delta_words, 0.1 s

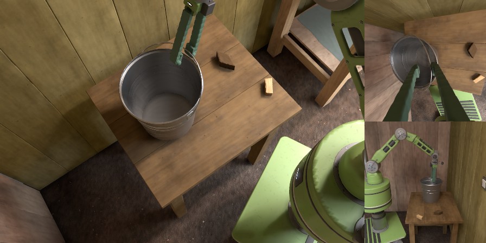R -46 924 627, -26 94 -22, 69 34 64, 45. Camera 1997, -5 92 39, 100 5 0

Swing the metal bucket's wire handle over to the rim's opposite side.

R right 13 down 25 away 11 tipnear 3 tipleft 2
